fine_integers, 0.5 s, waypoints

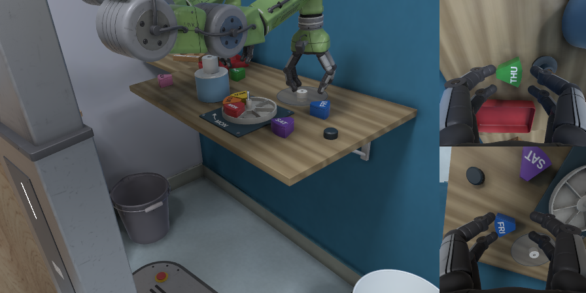R 504 -228 99, 0 -1 -100, -28 96 -1, 53, tips 18 -34 147, 18 35 147, -18 35 146, -18 -34 147. L 648 167 69, -1 0 -100, -94 34 1, 53, tips 19 34 147, 18 -34 147, -18 -35 147, -18 35 147. Base. Camera -315 -739 463, 59 64 -49, 69 -71 -9
50352,-22808,9917,4375,-31084,150,5298,1846,-3434,14669,1842,3464,14655,-1842,3479,14646,-1842,-3425,14683,64783,16719,6890,18025,-25694,-80,5273,1862,3438,14655,1842,-3434,14663,-1842,-3481,14658,-1842,3485,14670,0,0,0

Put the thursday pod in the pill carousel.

51260,-27299,9998,4951,-31018,32,5327,1847,-3363,14622,1842,3499,14659,-1842,3508,14660,-1842,-3458,14688,64841,16728,6876,18024,-25710,-23,5252,1862,3439,14659,1842,-3426,14680,-1842,-3511,14672,-1842,3512,14684,16,5,2
